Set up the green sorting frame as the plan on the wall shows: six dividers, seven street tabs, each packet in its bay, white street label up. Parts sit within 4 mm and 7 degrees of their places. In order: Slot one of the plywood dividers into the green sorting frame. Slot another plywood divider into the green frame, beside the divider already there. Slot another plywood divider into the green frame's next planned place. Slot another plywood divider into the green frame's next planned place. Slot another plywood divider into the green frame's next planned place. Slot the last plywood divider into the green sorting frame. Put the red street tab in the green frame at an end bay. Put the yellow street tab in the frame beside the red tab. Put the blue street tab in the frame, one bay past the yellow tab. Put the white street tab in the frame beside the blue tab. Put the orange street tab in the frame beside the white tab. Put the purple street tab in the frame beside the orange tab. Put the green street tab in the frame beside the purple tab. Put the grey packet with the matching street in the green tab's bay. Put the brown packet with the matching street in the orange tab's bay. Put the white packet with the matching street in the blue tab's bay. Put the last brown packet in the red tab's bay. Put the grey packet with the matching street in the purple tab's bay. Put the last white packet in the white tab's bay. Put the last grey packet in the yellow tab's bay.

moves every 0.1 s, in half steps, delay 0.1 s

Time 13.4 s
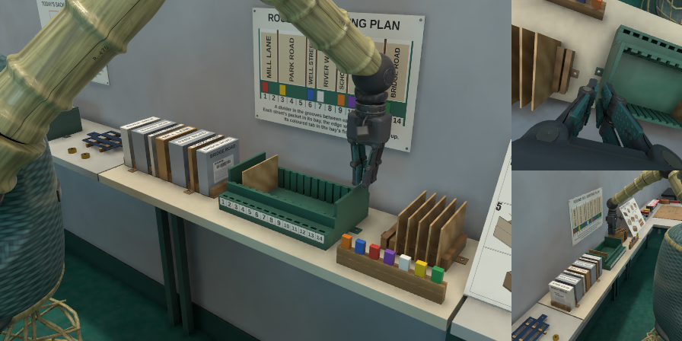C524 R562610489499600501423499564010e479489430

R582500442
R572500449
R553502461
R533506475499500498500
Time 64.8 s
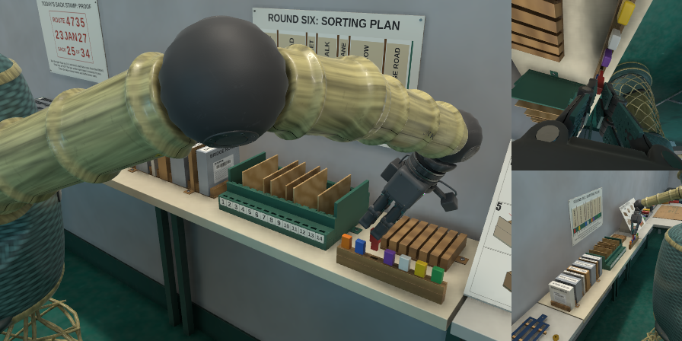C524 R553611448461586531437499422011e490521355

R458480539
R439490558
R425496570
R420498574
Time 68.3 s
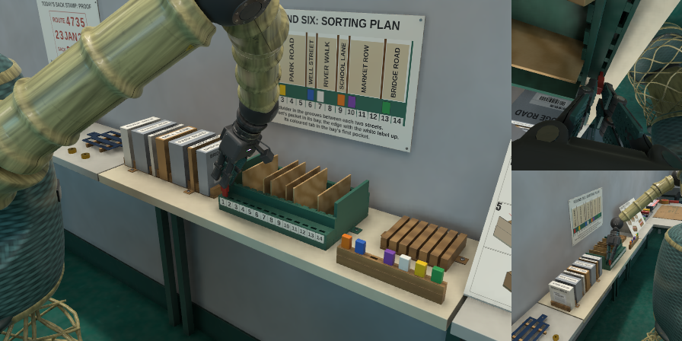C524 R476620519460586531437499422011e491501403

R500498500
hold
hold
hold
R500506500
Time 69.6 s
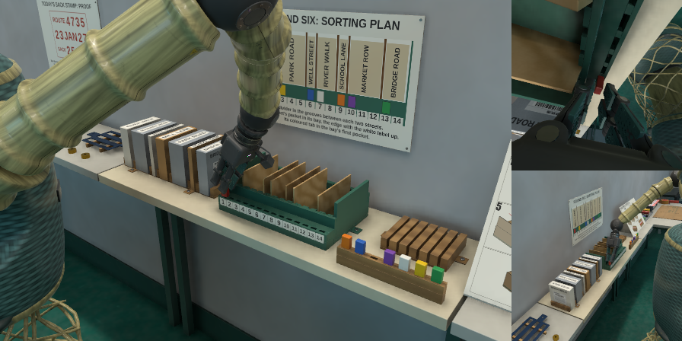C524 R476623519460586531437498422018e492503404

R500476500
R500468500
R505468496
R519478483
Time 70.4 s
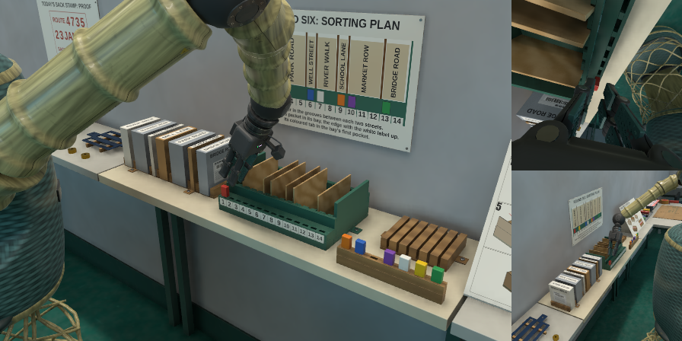C524 R486615510460586531437499422018e491503390

R582500425
R582500425
R583500424499500498500
R582500427
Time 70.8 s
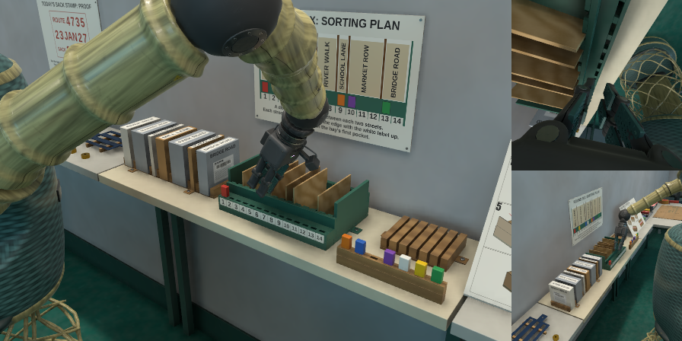C524 R504615493460586531437499422018e491508375

R582500427
R582500427
R582500427
R583500424
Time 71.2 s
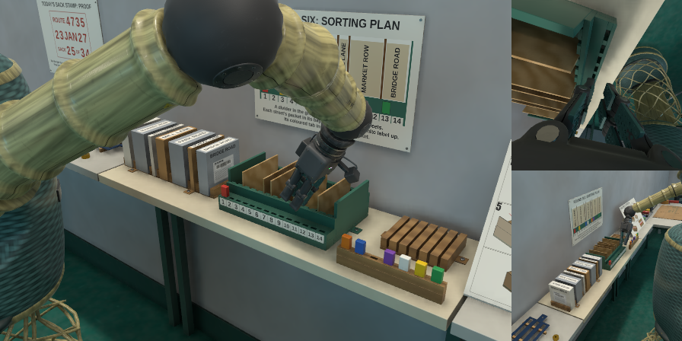C524 R522615477460586531437499422018e491514365

R583500424
R584500426
R583500429
R582500427
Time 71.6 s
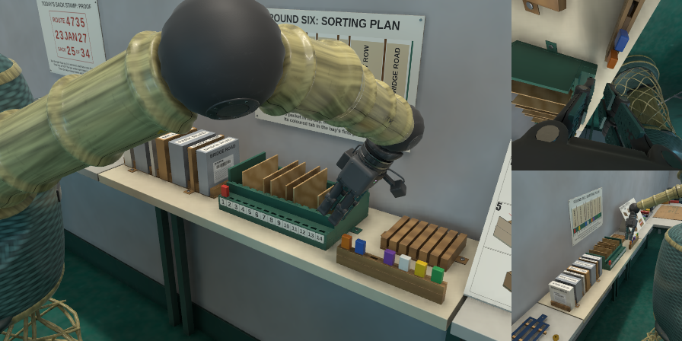C524 R541615460460586531437499422018e491519358

R580500428e506528484
R582500427e510532487
R581500430e511530495
R573502435e512526502
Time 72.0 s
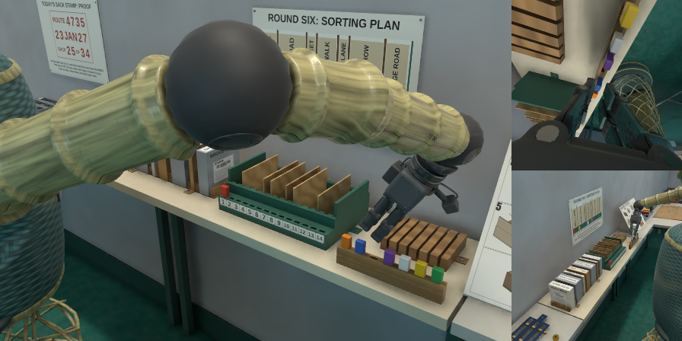C524 R557615446460586531437499422018e492524356

R562500446499500498500e511520506
R542504465e508512508
R523506482
R510504494
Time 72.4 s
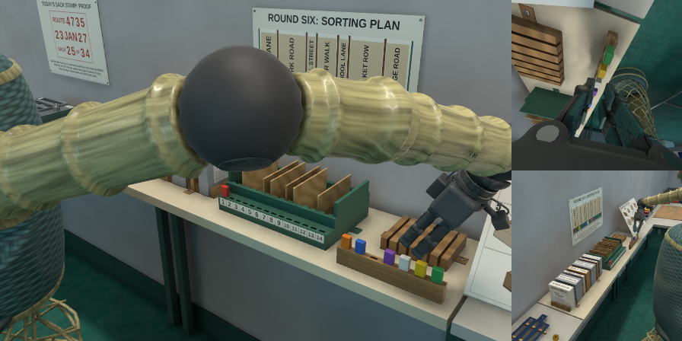C524 R571616433460586531437499422018e495529357

hold
hold
hold
hold
hold
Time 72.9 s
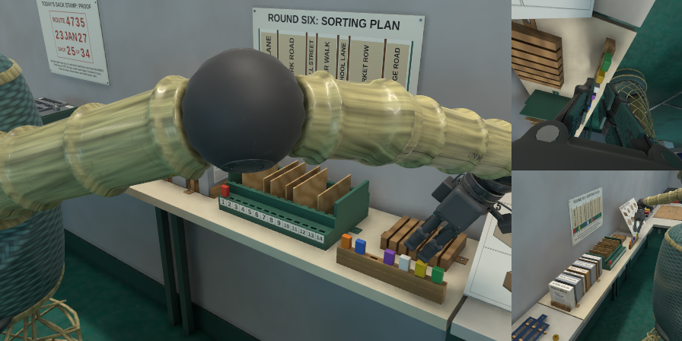C524 R571617433461587531437499422018e495530357

hold
R498512501
R498522501
R498528501
R498524501
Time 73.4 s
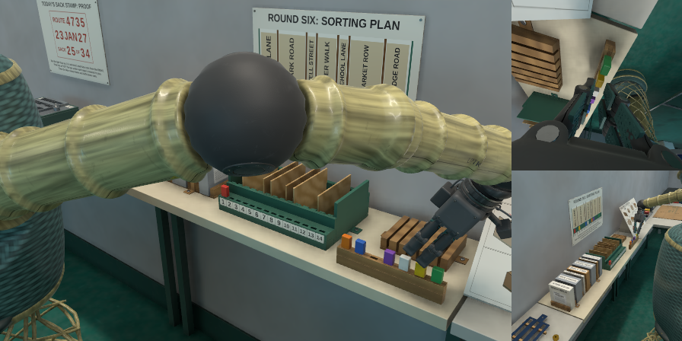C524 R571621433461587531437499422018e496531357

R499514503
R501504502
hold
R498500501500500500482
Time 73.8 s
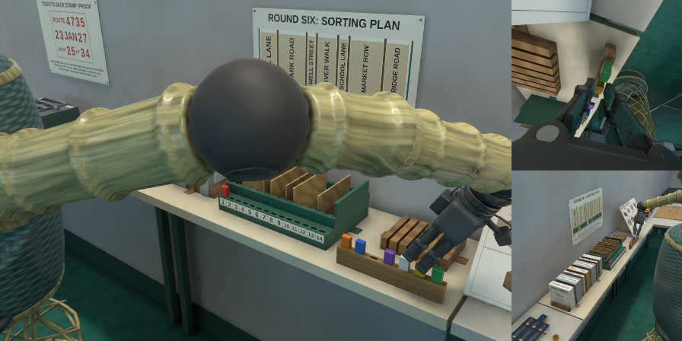C524 R571623433461587531437499422018e496532358

hold
hold
hold
R500496500
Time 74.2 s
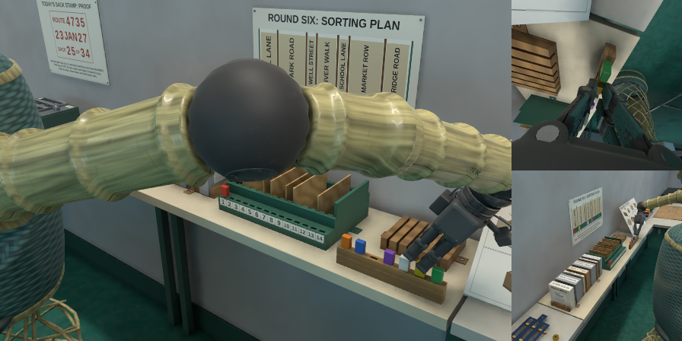C524 R571623433461586531437499422011e496532358

R500488500
R498474501
R498454501
R497438503
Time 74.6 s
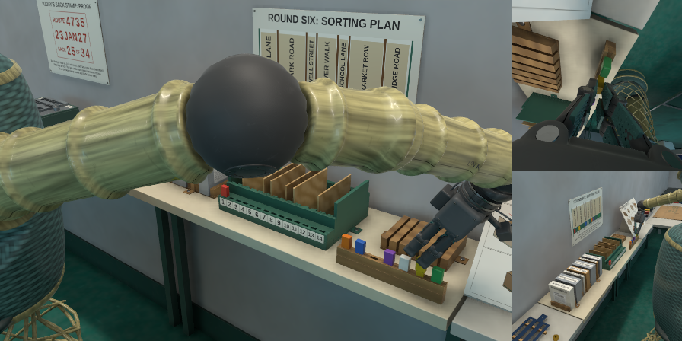C524 R571617433461587531437499422011e495530357

R485442515
R471458529
R450478547
R433490562
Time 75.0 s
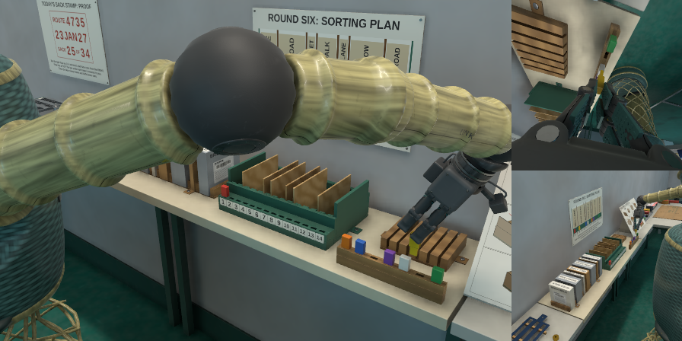C524 R565608439461587531437499422011e492523357

R421498572e487478495
R418498575e488480498
R420500572
R420498572
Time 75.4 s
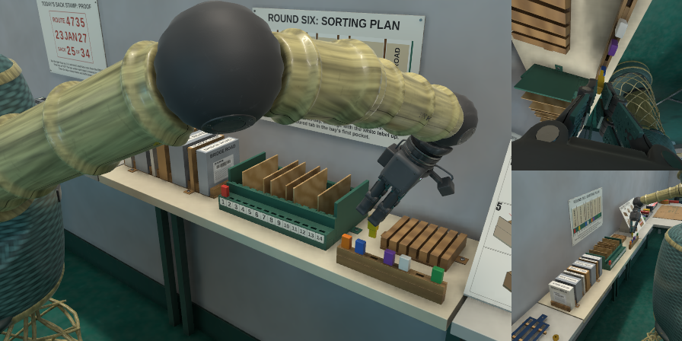C524 R550608452461587531437499422011e490519356

R418498575
R418498575
R418498575
R418498575
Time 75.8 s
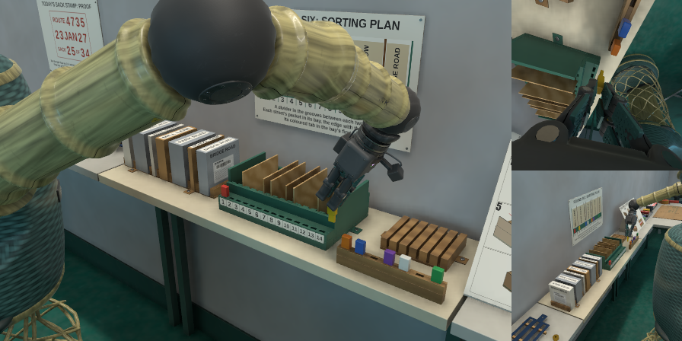C524 R530608470461587531437499422011e489512362

R418498575
R418498575
R418500575
R418500575e503482540
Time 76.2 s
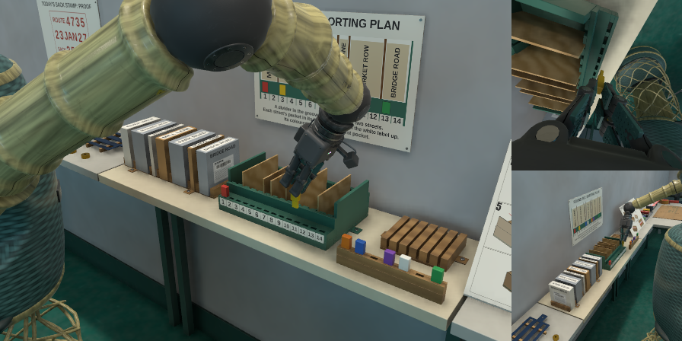C524 R513608486461587531437499422011e488506371

R418500575e504482546
R420500574
R420502574
R421510572
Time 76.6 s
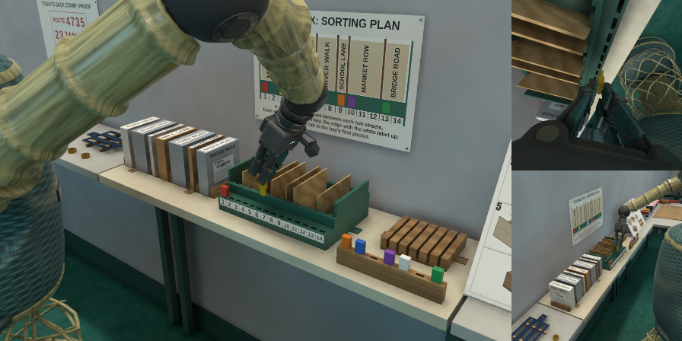C524 R495608502461587531437499422011e488501383

R436526559
R453538543
R475538523
R490528508
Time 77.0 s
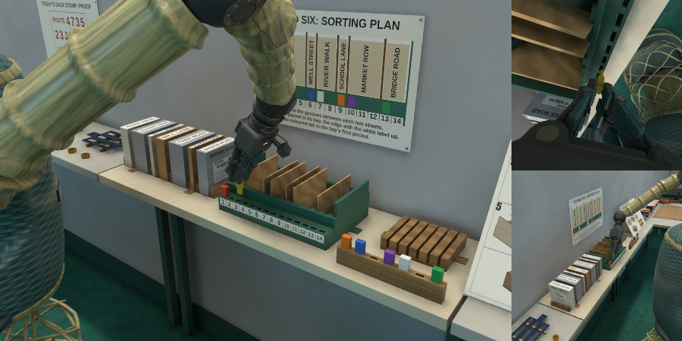C524 R484615512461587531437499422011e490501394

R498514501
hold
hold
hold
hold
